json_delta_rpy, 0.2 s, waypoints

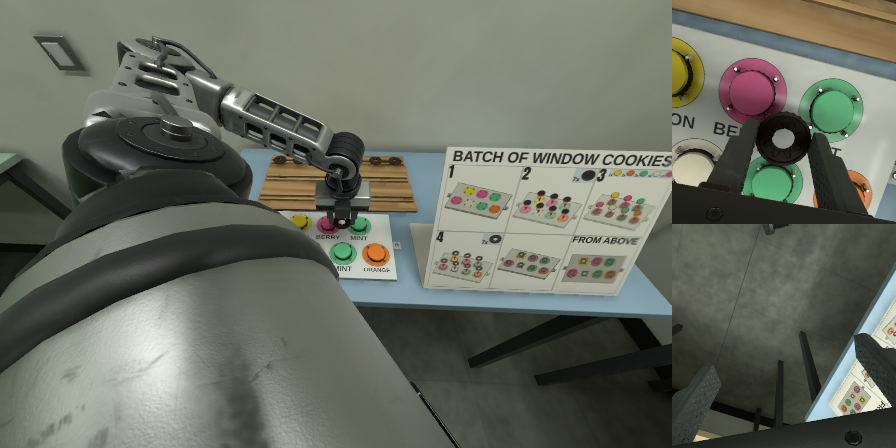R 305 -153 400, 0 0 -100, 0 100 0, 110. L 301 376 66, 11 16 -98, 82 -57 0, 42. Base. Head 57 50. Camera 82 65 500, 35 54 -77, 84 -54 0

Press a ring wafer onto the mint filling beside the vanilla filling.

{"right": {"position": {"x": 0.5, "y": -0.7, "z": 0.4}}, "left": {"position": {"x": -32.1, "y": -53.1, "z": -14.0}, "rotation": {"roll": 0.0, "pitch": 0.0, "yaw": -0.5}, "grip": 0.35}, "head": {"pan": -0.1, "tilt": 0.0}}
